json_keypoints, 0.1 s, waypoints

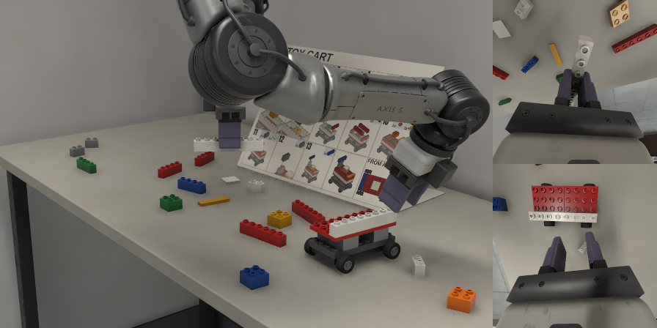R 401 -72 120, -38 24 -90, 54 84 0, 36. L 87 109 140, 0 0 -100, 30 -96 0, 15. Base. Camera 404 -1137 488, -21 93 -29, 97 22 0
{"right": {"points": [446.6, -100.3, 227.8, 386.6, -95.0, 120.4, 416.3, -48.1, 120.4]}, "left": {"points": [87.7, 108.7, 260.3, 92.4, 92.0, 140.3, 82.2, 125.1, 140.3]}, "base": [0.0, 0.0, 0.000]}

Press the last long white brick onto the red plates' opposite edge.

{"right": {"points": [451.0, -107.7, 221.6, 389.0, -93.2, 116.2, 423.8, -49.9, 116.3]}, "left": {"points": [117.2, 90.9, 261.8, 121.3, 81.7, 141.8, 113.6, 100.2, 141.8]}, "base": [0.2, -0.1, 0.000]}
